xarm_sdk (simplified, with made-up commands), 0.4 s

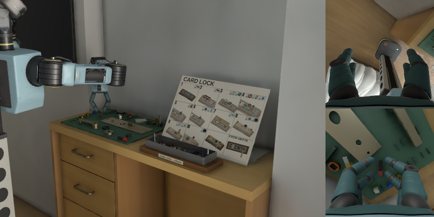R 492 -92 65, -7 -6 -100, -66 75 0, 20, tips 19 -18 132, 19 18 131, -19 19 132, -19 -18 131. L 299 302 256, 0 0 -100, 39 -92 0, 112, tips 19 66 131, 19 -66 131, -19 -66 131, -19 66 131. Base. Camera -967 -1399 613, 81 52 -27, 54 -84 0
right.set_servo_cartesian([492.1, -92.0, 64.5, 179.9, -5.0, -138.9])
right.set_gripper_position(155)
right.move_thumb(18.6, -18.1, 131.6)
right.move_index(18.6, 18.5, 131.3)
right.move_middle(-18.6, 18.7, 131.5)
right.move_ring(-18.6, -18.4, 131.3)
left.set_servo_cartesian([298.8, 302.1, 256.2, 180.0, -0.1, 22.8])
left.set_gripper_position(850)
left.move_thumb(18.6, 66.1, 131.0)
left.move_index(18.6, -66.1, 131.0)
left.move_middle(-18.6, -66.1, 131.0)
left.move_ring(-18.6, 66.1, 131.0)
base.move(0.0, 0.0, 0.0)

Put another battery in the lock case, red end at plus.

right.set_servo_cartesian([492.5, -90.3, 33.8, 179.9, -5.1, -138.9])
right.move_index(18.6, 18.6, 131.2)
right.move_middle(-18.6, 18.7, 131.4)
right.move_ring(-18.6, -18.5, 131.3)
base.move(0.0, 0.1, 0.0)
